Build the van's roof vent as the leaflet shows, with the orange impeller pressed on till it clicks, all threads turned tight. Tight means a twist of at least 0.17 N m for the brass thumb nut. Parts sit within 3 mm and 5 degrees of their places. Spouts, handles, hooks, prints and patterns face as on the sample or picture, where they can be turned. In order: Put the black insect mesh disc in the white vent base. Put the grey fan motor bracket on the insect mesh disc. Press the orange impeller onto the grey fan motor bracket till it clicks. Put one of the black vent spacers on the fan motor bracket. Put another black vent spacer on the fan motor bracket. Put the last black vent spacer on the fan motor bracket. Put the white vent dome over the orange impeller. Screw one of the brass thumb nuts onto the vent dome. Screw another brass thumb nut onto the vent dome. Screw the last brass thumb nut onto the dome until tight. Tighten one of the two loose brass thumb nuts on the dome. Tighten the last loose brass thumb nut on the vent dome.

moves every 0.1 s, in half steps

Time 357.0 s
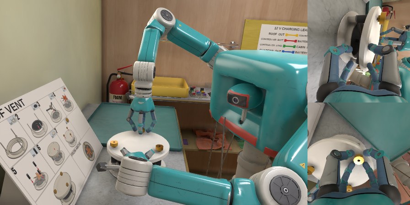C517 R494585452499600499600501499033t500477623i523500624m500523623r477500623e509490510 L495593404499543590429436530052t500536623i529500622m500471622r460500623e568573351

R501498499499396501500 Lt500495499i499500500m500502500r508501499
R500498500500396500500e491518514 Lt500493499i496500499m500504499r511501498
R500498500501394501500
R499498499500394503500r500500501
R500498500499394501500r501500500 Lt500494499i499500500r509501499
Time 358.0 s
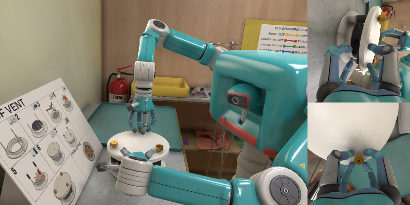C517 R494585452499600499464501593032t500477623i523500624m500523623r477500623e503501517 L495593404499543590429436530052t500536623i529500622m500471622r460500623e567573351

R500498500500394503500e495514507 Lr511501498
R501498499500394503500 Li496500499r511501498
R500498500500394500500
R497498500500396500500e496514504 Lt500494499i499500500r510501499
R499500499501396501500 Lt500495499i502500501m500499501r508501499
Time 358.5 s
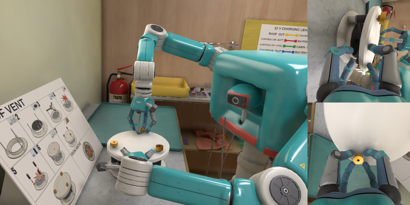C517 R494585452499600498403499523033t500477624i523500623m500523623r477500623e502505519 L495593404499543590429436530048t500536623i525500621m500474621r461500623e567573351

R501498499501394501500 Lt500496499i504500501m500497501r506501499
R500498500501394501500 Lt500497499i505500501m500496501r505501499
R499500501500394500500e497512506 Lt500497500m500496501r505501500
R500498500499394501500 Lt500495500i499500500m500501500r508501500
R500498500499394501500 Lt500493499i496500499m500504499r511501499
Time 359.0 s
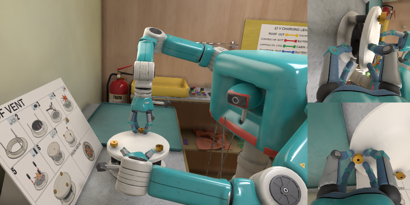C517 R494585452499600498426498433033t500477624i523500623m500523623r477500623e501508521 L495593404499543590429436530052t500536623i529500622m500471622r460500623e567573351

R500498500501418501500
R500498500501458501500
hold
Lr510501498
Lt500495500i502500501m500498501r508501499
Lt500496500i503500501m500496501r506501499
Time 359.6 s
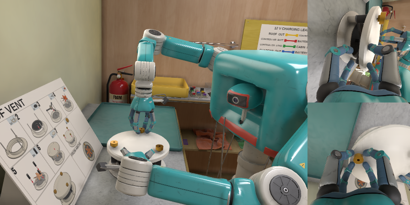C517 R494585452498600499456498410033t500477624i523500623m500523623r477500623e501510521 L495593404499543590429436530050t500536623i527500622m500473622r461500623e567573352

Lt500497500i504500501m500495501r505501500
R497500500 Lt500497500i504500501r504501500
Lt500498500m500497501r504501500
Lt500496499i501500500m500499500r506501499
Lt500494499i497500499m500503499r508501499
Lt500493499i495500499m500505499r510501499
Rt500505500i495500500m500497501r504500500 Li495500499m500505499r511501499
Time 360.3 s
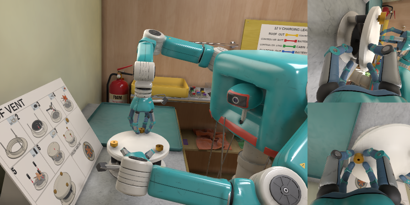C517 R494585452498600499456498410033t500477624i523500623m500523623r477500623e501510521 L495593404499543590429436530051t500536623i528500622m500472622r460500623e568573351

R500498500500504500500t500506500m500496501r505500500 Lr511501498
R500498500500510500500t500506500i494500500m500495500r505500500 Li499500500r510501499
R500498500500522500500t500506500i494500500m500494500r505500500 Lt500495499i502500500m500498500r508501499
R501498499499538499500t500501499i494500500m500494500r505500500e503488497 Lt500496499i504500500m500496500r506501499
R500498497499566499500i499500499m500494500r505500500 Lt500497500i505500501m500496501r505501500
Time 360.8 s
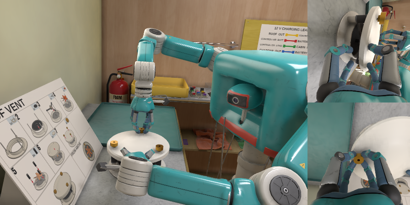C517 R494585452499600498437498422021t500482624i517500624m500516624r483500624e501509521 L495593404499543590429436530051t500536623i528500622m500472621r460500623e567573351

R499498499500592497500 Lt500498500m500496501r504501500
R499498499500604497500t500510496i488500494m500491495r510500495 Lt500494499i499500500m500501500r508501499
R501498499499606499500t500517493i479500490m500483490r518500490 Lt500493498i495500499m500504499r511501498
R501498499500606500500t500519490i475500486m500479486r522500486e505482493
R500498497500608500500t500519489i475500485m500477485r524500484 Lt500493499r510501498
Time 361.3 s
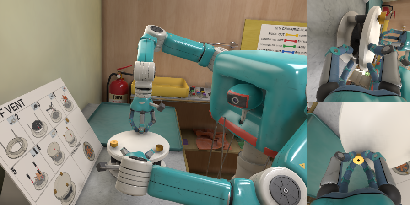C517 R494585452499600499400499496017t500483623i516500623m500515623r485500623e502506520 L495593404499543590429436530049t500536623i526500622m500473621r461500623e567573351

R500498497499608499500t500516492i478500488m500480488r521500488 Lr510501498
R500498497499608499500t500518491i477499487m500478487r523499486 Lt500494499i501500500m500499500r509501499
R500498497499608499500t500518490i476499485m500477485r524499485e505484490 Lt500496500i503500501m500498501r507501500
R500498497499606499500r524499485 Lt500497500i504500501m500496501r505501500
R500498497499606499500i476499486r524499485 Li504500501m500496501r505501500
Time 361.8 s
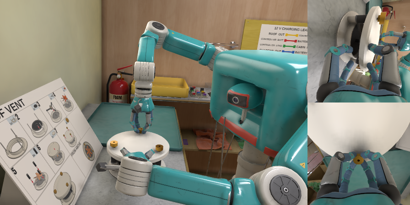C517 R494585452499600499450501587017t500484623i515500623m500514623r485500623e503502518 L495593404499543590429436530051t500536623i528500622m500472622r461500623e567573351

R500498497500608497500 Lt500497500i503500501r504501500
R500498497501608499500e509478486 Lt500496499i501500500m500499500r506501499
R500498497500608500500 Lt500494499i497500499m500503499r509501499
R500498497500606500500 Lt500493499i495500499m500505499r511501499
R499498499499606499500 Li496500499r510501499
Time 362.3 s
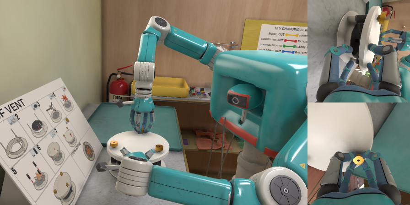C517 R494585452499600499545501589017t500484623i515500623m500515623r485500623e505497515 L495593404499543590429436530049t500536623i526500622m500473622r461500623e567573351

R499498499499608499500 Lr510501499
R499500499499608499500e511478482 Lm500501500r510501499
R499500499501608499500 Lt500495499i502500500m500498500r507501499
R500500500501606499500 Lt500496500i504500501m500496501r506501500
R500500500500608500500 Lt500497500i505500501m500495501r505501500
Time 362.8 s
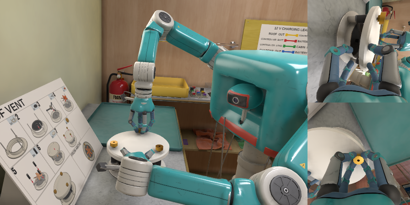C517 R494585452499600499598501522017t500484623i515500623m500514623r485500623e508492511 L495593404499543590429436530049t500536623i527500622m500473622r461500623e567573351

R500500500500608500500 Lt500498500i504500501m500496501r504501500
R499500501500608497500t500516492i478499488m500479488r522499487 Lt500497499r505501499
R499500501500608497500t500513494i483499491m500484491r518499490e518476475 Lt500495499i498500499m500502499r508501499
R499500501500608500500i483499492r518499490 Lt500493499i495500499m500505499r511501499
R500502503500606500500t500515493i480499490m500481489r520499488 Lr511501499
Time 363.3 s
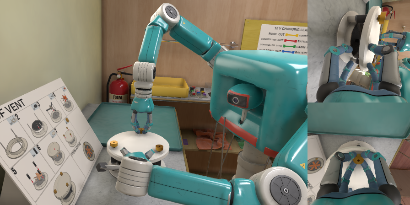C517 R494585452498600498565500424017t500484623i516500623m500515623r485500623e512485505 L495593404499543590429436529050t500536623i527500622m500473622r461500623e567573351

R500502503500606497500t500517491i478499488m500479487r522499486 Lr510501498
R500502503500600497500t500518490i476499486m500477485r524499484 Lr510501499
R500502503501564499500i476499486r524499484 Lr510501499
Ri476499485r524499484 Lt500495499i501500500m500499500r508501499
R501502504500504500500i476498486r524499485 Lt500496499i503500500m500497500r507501499
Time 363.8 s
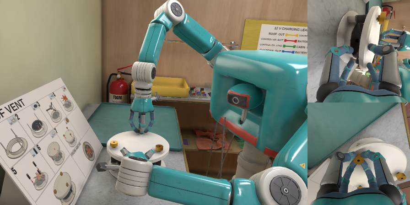C517 R494585452499600498512498401017t500484623i516500623m500515623r485500623e516482500 L495593404499543590429436530048t500536623i526500621m500474621r461500623e567573351

Ri476498486r524499485 Lt500497500i504500501m500496501r505501500
Ri476498486r524498484 Li504500501m500496501r504501500
Rt500514493i481499490m500482490r519499489 Lt500495499i500500501m500500501r508501499
R501502501501492499500t500505498i493500497m500493497r507500497 Lt500493499i496500499m500504499r511501498
R501502501501484499500t500499500i501500500m500501500r499500500 Lr511501499
R501502501500466500500t500498500i502500500m500502500r498500500 Lt500494499i498500499m500502499r509501499
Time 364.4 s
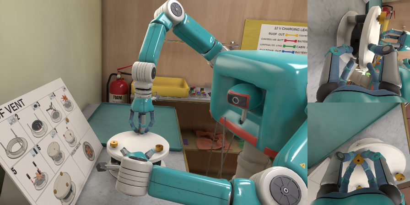C517 R494585452499600498516499401019t500483624i516500623m500516623r484500623e516482500 L495593404499543590429436530049t500536623i526500622m500474622r461500623e567573351

R500502500500446500500t500497500i503500500m500503500r497500500 Lt500495499i502500500m500498500r507501499
R500500500500422500500t500496500i504500500m500504500r496500500 Lt500496500i504500501m500496501r506501500
R500500500500404500500t500495500i506500500m500507500r495500500 Lt500497500i504500501m500496501r504501500
R500498500499394501500i504500500m500508501 Lr505501500
R500498500499394501500 Lt500495499i499500500m500501500r508501499
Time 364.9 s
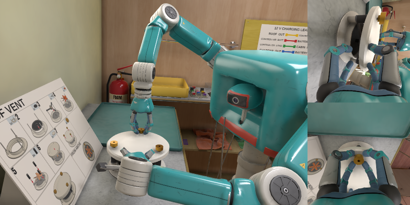C517 R494585452499600498578500437031t500477624i522500623m500522623r480500622e511486505 L495593404499543590429436530052t500536623i529500622m500471622r460500623e567573351

R500498500501394501500m500502501r496500501 Lt500493499i497500499m500503499r510501499
R500500500501394501500m500499500 Li496500499m500504499r511501499
R500500500499394501500r496500501 Lr510501498
R500500500499394501500r496500501 Lt500494499i499500500m500501500r509501499
R500500500500394500500 Lt500496499i502500500m500498500r507501499
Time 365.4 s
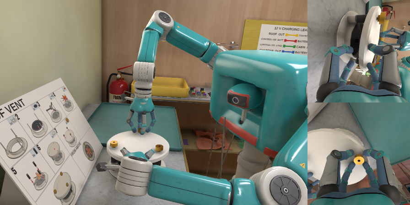C517 R494585452498600498596502528033t500476624i523500623m500523623r478500622e507493512 L495593404499543590429436530048t500536623i526500621m500474621r461500623e567573351

R501500499500394500500r496500502 Li504500501m500496501r505501500
R500498500501394501500 Lt500497500i504500501m500496501r504501500
R500498500501396501500e494514508 Lt500496499i501500500m500499500r507501499
R501500499500394500500r501500500 Lt500493499i496500499m500504499r511501498
R501500499500394500500t500499500r502500499 Lr511501499
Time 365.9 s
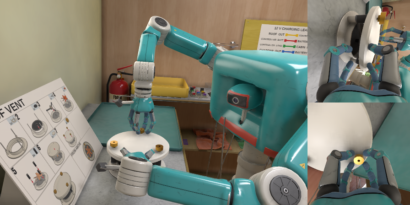C517 R494585452499600499530502595031t500478623i523500623m500523623r474500624e505498515 L495593404499543590429436530051t500536623i528500622m500472622r461500623e567573351

R500500500500394500500 Lr510501498
R500500500500394500500r502500499 Lr510501499
R500500500499394501500e495512507 Lr510501499
R500500500500394503500t500498501 Lt500495499i502500500m500498500r508501499
R499498499500394503500 Lt500496500i504500501m500496501r506501500
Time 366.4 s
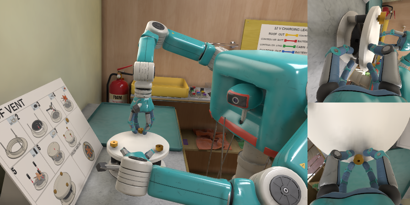C517 R494585452499600498438500579033t500477623i523500623m500523623r477500623e503502518 L495593404499543590429436530048t500536623i525500621m500475621r461500623e567573351

R500498500501394501500 Lt500497500i505500501m500495501r505501500
R500498500501396501500t500501500 Lr505501500
R500500500500394500500 Lt500495499i499500500m500501500r508501499
R500500500500394500500i501500500e497512503 Lt500493499i496500499m500504499r511501498
R500500500501394501500 Lr511501498
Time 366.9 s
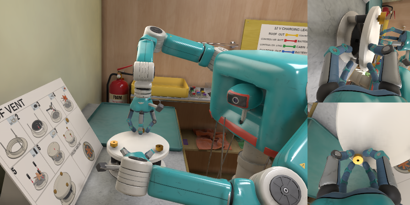C517 R494585452499600498400499493032t500477623i522500623m500523623r477500623e502507520 L495593404499543590429436530051t500536623i528500622m500472622r461500623e567573351

R501498499501394501500i502500500
R500498500500394500500
R499498499499394501500 Lt500494499r510500499
R499500501500402503500e499506501 Lt500495499i502500500m500498500r508500499
R500498500501438501500 Lt500496500i504500501m500497501r506500500
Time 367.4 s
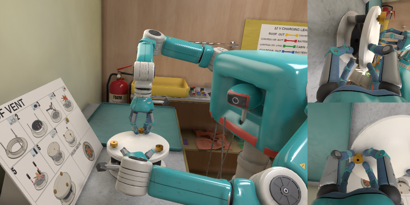C517 R494585452499600498448498415032t500477623i524500623m500523623r477500623e501510521 L495593404499543590429436530048t500536623i526500621m500474621r461500623e568573351

R500498500500476500500m500501500 Lt500497499m500496501r505500499
Ri499500500 Lt500496500i502500501m500498501r507500500
R500500500500500500500 Lt500494499i498500500m500502500r509500499
Rt500505500i496500500m500496500r504500500 Lt500493499i496500499m500504499r511500498
R500498500500504500500t500506500i496500500r505500500
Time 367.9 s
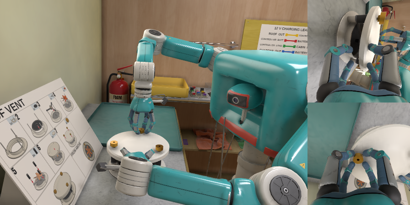C517 R494585452499600498457498410028t500480624i522500623m500521623r478500623e501510521 L495593404499543590429436530049t500536623i527500622m500474622r461500623e567573351

R501498501500510500500t500506499i496500500m500496500r505500500
R500498500500522500500t500501499i495500500m500495500r505500500 Lt500494499i500500499m500499500r509500499
R500498500500538500500m500495500r505500500 Lt500496500i502500501m500497501r507500500
R500498500500566497500i495500500m500495500r505500500 Lt500497500i504500501m500496501r506500500
R500498500500592497500i501500500m500495500r501500500 Lm500496501r505500500
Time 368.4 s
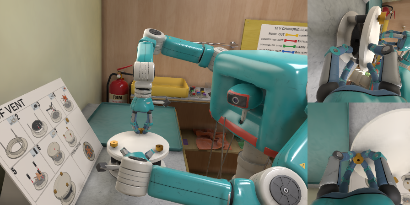C517 R494585452499600499426499433021t500481623i518500624m500516624r483500624e501509521 L495593404499543590429436530051t500536623i528500622m500472622r460500623e568573351

R500498500500604500500t500504499i495500498m500495498r506500497e503486492 Li503500501
R501500499500608500500t500510495i485500492m500486492r515500491 Lt500495499i499500500m500501500r508500499
R501500499499608499500t500516492i477500487m500479486r523500486 Lt500493499i497500499m500504499r510500498
R501498499499608499500t500516491i477500486m500478485r525500485e505484493 Li496500499r511500498
R501498499499606499500m500478486
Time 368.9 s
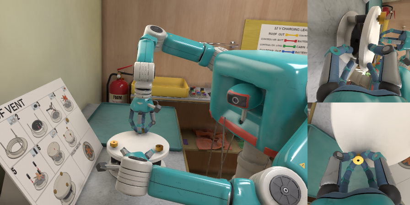C517 R494585452498600499403499525017t500483622i515500622m500514622r485500623e502506519 L495593404499543590429436530049t500536623i526500621m500474621r461500623e568573351

R500498497499608499500t500515492r524500486 Lt500494499i499500500m500501500r509500499
R500496497499608499500i478500487 Lt500495499i502500500m500498500r508500499
R502498496499608499500e506482489 Lt500497500i504500501m500497501r506500500
R502498496499608499500 Li504500501m500496501r505500500
R500498497499606499500
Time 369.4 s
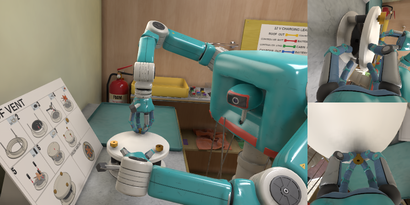C517 R494585452499600499468501595017t500483622i515500622m500514622r485500623e503502517 L495593404499543590429436529052t500537623i529500622m500471622r460500623e568573351

R500498497499606499500 Lt500495499i499500500m500501500r508500499
R500498497499608499500e508480485 Lt500493499i497500499m500503499r510500499
R499498496499608499500 Li496500499m500504499
R499498496500608500500 Lr510500498
R497498497500608500500 Lt500494499i499500500m500501500r509500499
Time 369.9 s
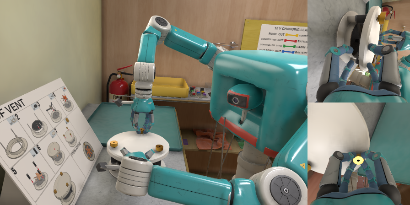C517 R494585452499600499553502585017t500483622i516500622m500514622r485500623e505497514 L495593404499543590429436530049t500536623i526500621m500474621r461500623e568573351

R497498497499608499500 Lt500496499i502500500m500498500r507500499
R497498497499608499500 Lt500497500i504500501m500496501r506500500
R497500497500608500500e514476479 Li504500501m500496501r505500500
R499500499500608500500 Lt500496499i501500500m500499500r507500499
R497500500500608500500 Lt500493499i497500499m500503499r510500499
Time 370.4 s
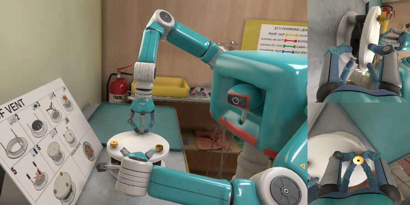C517 R494585452498600499600501493017t500483622i516500622m500514622r485500623e508491510 L495593404499543590429436529052t500536623i529500622m500471622r460500623e567573351

R497500500500608497500 Li496500499m500504499
R497500500500608497500 Lr511500498
R499500501501608499500
R499500501501608499500
R499502501500608500500 Lt500495499i501500500m500499500r508500499
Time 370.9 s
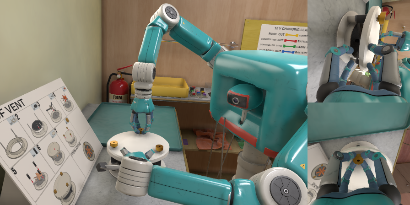C517 R494585451499600498548499412017t500483622i516500622m500514622r485500623e512486504 L495593404499543590429436529048t500536623i525500621m500475621r461500623e567573351

R500502503500600500500 Lt500496500i503500501m500497501r507500500
R500500503501564499500 Lt500497500i504500501m500496501r505500500
R500500503501524499500 Li504500501m500496501
hold
Lt500495499i499500500m500501500r508500499
Rt500511495i483500491m499483491r519500490 Lt500493499i495500499m500505499r511500498
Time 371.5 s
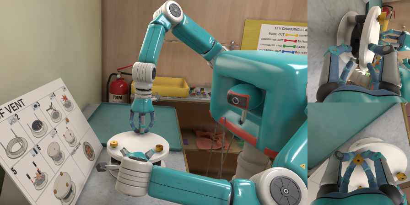C517 R494585451499600499512499401017t500483622i516500622m500514622r485500623e515483501 L495593404499543590429436529052t500536623i529500622m500471622r460500623e567573351

R500502503500492500500t500504498i494500497m500494497r507500497
R500502503500484500500t500499500i501500500m500501500r499500500 Li497500499m500503499
R500500503500468500500t500498500i502500500m500502500r498500500 Lt500494499r510500499
R500500503500448500500t500497500i503500500m500503500r497500500 Lt500496499i502500500m500497500r507500499
R500502503500422500500t500496500i503500500m500503500r497500500 Li504500501m500496501r506500500
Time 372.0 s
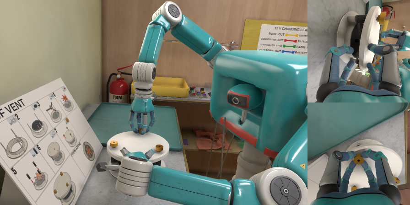C517 R494585452499600498533499406022t500481622i518500623m500517623r482500623e514484503 L495593404499543590429436529048t500536623i525500621m500475621r461500623e568573351

R500500500500404500500t500498500 Lt500497500i505500501m500495501r505500500
R500498500500396500500m500502500 Lt500496499i502500500m500499500r507500499
R500498500501392501500t500501500m500502500r498500500 Lt500493499i497500499m500503499r511500498
R500500500500392503500m500501500 Lm500504499
R500500497499394501500m500500499e487520515
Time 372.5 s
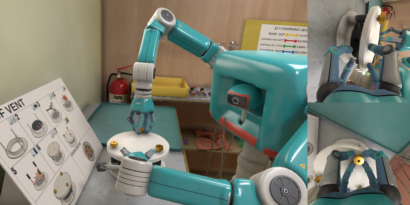C517 R494585452499600499593501462027t500479622i520500623m500520623r481500622e509490509 L495593404499543590429436530050t500536623i527500621m500473621r461500623e567573351

R500498500500394500500m500499500r497500501
R500498500500392500500
R500498500500394500500r497500501
R499500499499394501500r497500501
R499498499500394503500r498500501 Lt500494499i501500500m500499500r509500499
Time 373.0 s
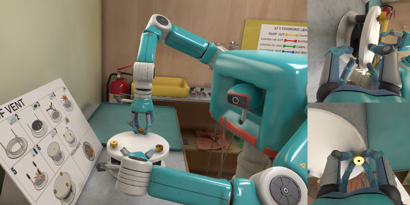C517 R494585452499600499577502564026t500480622i520500623m500519623r479500623e505496514 L495593404499543590429436530048t500536623i525500621m500475621r461500623e567573351

R500498500500394503500i501500500m500502500r497500501e494514508 Lt500495500i502500501m500498501r508500499
R500498500500394500500r499500500 Lt500496500r507500499
R500498500500392500500t500499500 Li502500501m500498501
R500500500501392501500
R500500500500394503500 Li502500500m500498500r506500499
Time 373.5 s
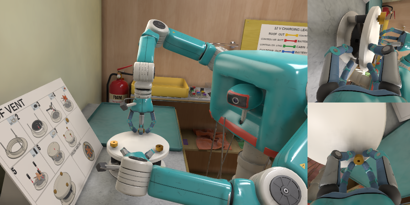C517 R494585452499600499490501599027t500480622i521500623m500521623r478500623e504501517 L495593404499543590429436529050t500536623i528500622m500473622r460500623e568573351

R500498500500394500500e495514507 Lt500496500r506500500
R499498501500394500500t500498501
R500498500500394500500m500501500 Lt500494499i498500499m500502499r509500499
R500498500500392503500i501500500 Lt500493499i496500499m500504499r511500498
R500498500500392503500t500499500m500502500
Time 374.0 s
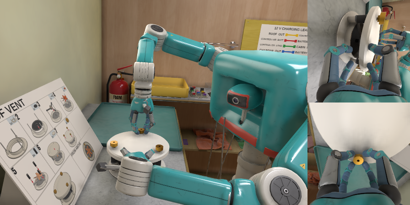C517 R494585452499600499412499547030t500478623i521500623m500522623r478500623e502505519 L495593404499543590429436529050t500536623i527500621m500473621r461500623e568573351

R500498500501394501500i502500500e497510503
R500500500501394501500 Lt500494499i499500500m500501500r510500499
R500500497500394500500 Lt500495499i502500500m500498500r508500499
R500500500500392500500i501500501 Lt500497499i504500501m500496501r506500499
R499498501501392501500e498508504 Lt500497500i505500501m500495501r505500500
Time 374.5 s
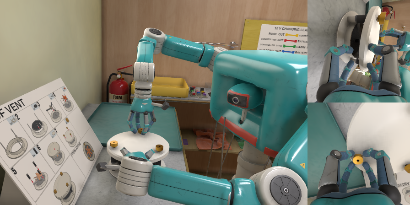C517 R494585452499600499412498453032t500478623i522500622m500523623r478500623e501509520 L495593404499543590429436529050t500536623i527500621m500473621r460500623e568573351

R500498500501392501500 Lt500496500i502500501m500498501r506500500
R501498499501400501500r499500500 Lt500493499i497500499m500503499r511500498
R500498500500438500500t500499501
R500500500500476500500m500500501
Lr510500499
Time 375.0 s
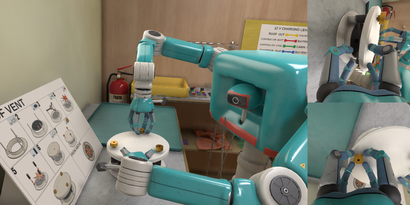C517 R494585452499600499460499408032t500477623i523500623m500523622r477500623e501511521 L495593404499543590429436530049t500536623i526500621m500474621r461500623e568573351

hold
R500500500500502500500t500505500i495500500m500497501r504500500
R500500500500504500500t500506500i494500500m500496501r505500500 Lt500494499
R500500500500510500500t500506500i494500500m500495500r505500500 Li501500501m500499501r509500499
R500500500500522500500i494500500m500495500r505500500 Lt500495500r508500499
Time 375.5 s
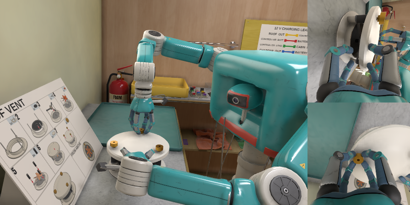C517 R494585452499600499456498410022t500481624i518500624m500518623r481500623e501511521 L495593404499543590429436530049t500536623i526500621m500474621r461500623e567573351

R500498500499538499500t500500499i494500500m500495500r505500500 Li502500501m500498501
R500498500499566499500i499500499m500495500r505500500e503486497 Lt500496499m500498500r507500499
R500500500500592497500t500502499i497500498m500498499r502500499 Lt500496499i503500500m500497500r506500499
R500500500501606499500t500509497i488500494m500491495r510500495 Lt500497500i503500501m500497501r505500500
R500500500501608499500t500515494i479500490m500483490r518500490 Lt500495499i501500500m500501500r508500499
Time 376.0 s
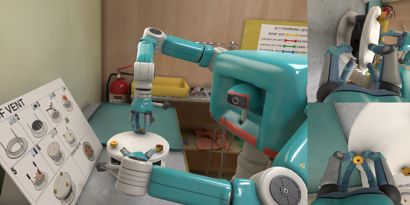C517 R494585452499600499407499463019t500483623i516500623m500515623r484500623e501508520 L495593404499543590429436529053t500537623i529500622m500471622r460500623e568573351

R500498500499608499500 Lt500493499i496500499m500504499r511500499
R500498500499610499500i482500491e503488494
R500498500499610499500m500483491r518500490
R500498497500608500500t500512494i482500490
R500498497500608500500t500513494i481500490m500482490r519500490e505484490
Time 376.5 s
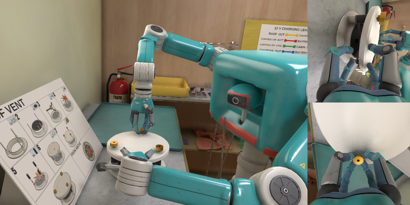C517 R494585452499600499419499558018t500483623i515500623m500515623r484500623e502505519 L495593404499543590429436530048t500536623i525500621m500475621r461500623e567573351

R500498497500608497500t500515492i479500488m500480488r521500488 Lt500494499i501500500m500499500r509500499
R500498497499608499500t500516491i477500486m500478486r523500486 Lt500496500i503500501m500497501r507500499
R500498497499608499500t500517491i476500485m500476485r524500485e506482489 Lt500497500i504500501m500496501r506500500
R500498497499608499500 Li504500501m500496501r505500500
R500500497500610500500t500516491 Lt500496499i502500500m500498500r506500499
